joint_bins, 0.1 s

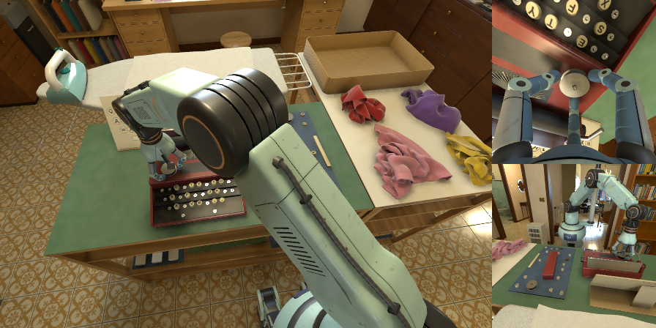R joints -40 46 71 -6 57 -47, 464 396 913, 0 0 -100, 0 100 0, 50, tips 0 -32 147, 29 17 147, -29 17 146. Torso joints 277. Base. Head -8 56. Camera 43 200 1515, 55 -8 -83, -14 -99 0

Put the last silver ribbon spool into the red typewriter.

128 127 127 128 129 128 99 128 128 128 128 128 128 129 128 128 128 128 128 128 128 128
